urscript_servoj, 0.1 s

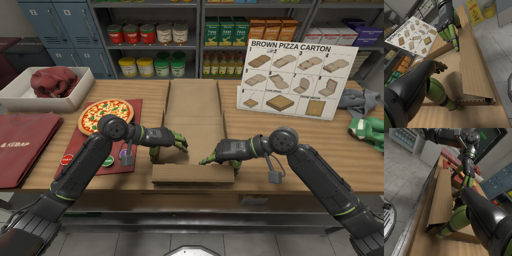R joints 20 37 -29 113 77 -70 -39, 385 -88 50, 1 24 -97, 21 95 24, 72, tips 15 -12 123, 16 106 124, 6 44 74, -10 40 67, -21 39 59. L joints 26 28 -28 106 66 -75 -34, 438 78 47, 4 -15 -99, -31 94 -16, 96, tips 15 12 122, 21 -106 124, 4 -106 125, -12 -107 122, -28 -105 102. Torso joints 431. Base. Head 0 49. Camera 100 0 577, 66 0 -75, 0 -100 0
servoj([0.3562, 0.6436, -0.5024, 1.9789, 1.3490, -1.2223, -0.6744]) # right
rq_move(63) # right
set_thumb([0.015, -0.012, 0.123]) # right
set_index([0.016, 0.106, 0.124]) # right
set_middle([0.006, 0.044, 0.074]) # right
set_ring([-0.010, 0.040, 0.067]) # right
set_little([-0.021, 0.039, 0.059]) # right
servoj([0.4524, 0.4906, -0.4941, 1.8557, 1.1490, -1.3150, -0.5887]) # left
rq_move(0) # left
set_thumb([0.015, 0.012, 0.122]) # left
set_index([0.021, -0.106, 0.124]) # left
set_middle([0.004, -0.106, 0.125]) # left
set_ring([-0.012, -0.107, 0.122]) # left
set_little([-0.028, -0.105, 0.102]) # left
set_torso([0.431])
set_base([0.000, 0.000, 0.0000])
set_head([-0.0016, 0.8502])

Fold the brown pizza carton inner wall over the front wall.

servoj([0.3543, 0.6399, -0.5042, 1.9753, 1.3510, -1.2179, -0.6789]) # right
rq_move(105) # right
set_thumb([0.015, -0.004, 0.126]) # right
set_middle([0.006, 0.044, 0.075]) # right
set_little([-0.021, 0.040, 0.059]) # right
servoj([0.3868, 0.5026, -0.4231, 1.8598, 1.2955, -1.2697, -0.7609]) # left
rq_move(16) # left
set_thumb([0.019, 0.008, 0.123]) # left
set_middle([0.004, -0.106, 0.126]) # left
set_base([0.000, 0.000, 0.0002])
set_head([0.0008, 0.8484])
